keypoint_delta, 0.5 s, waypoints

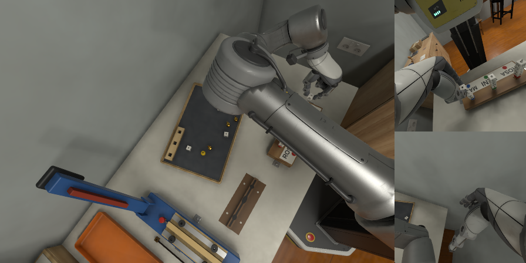R 187 317 533, 0 100 0, -64 0 77, 104, tips 9 -10 133, 25 112 135, 7 113 135, -11 113 131. L 301 638 347, -7 99 -11, -84 0 54, 4, tips 16 -35 134, 17 -63 136, 7 -48 69, -11 -45 62. Camera 778, -12 93 34, 99 13 0

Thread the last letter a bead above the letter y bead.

R500500500500501500500501500 L499535500497501503505501498t500501500i500499500m500501500r500500500
